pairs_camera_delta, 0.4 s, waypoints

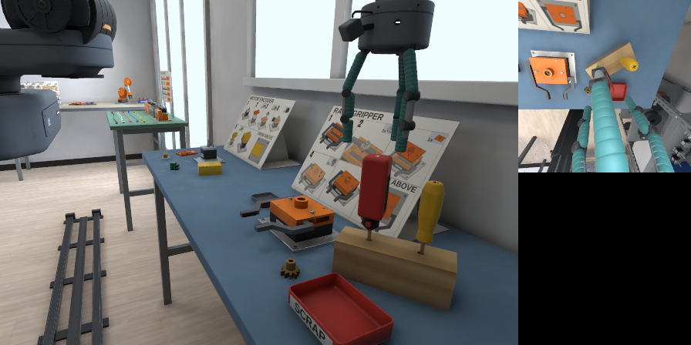R 201 -56 525, -1 96 28, 95 10 -29, 90. Base. Camera 1199, 2 -96 -29

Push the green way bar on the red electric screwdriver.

position x=-13 y=+108 z=+38 rotation rx=+0.0 ry=-0.5 rz=-0.1 | base forward=+0 left=+0 turn_left=+0.0
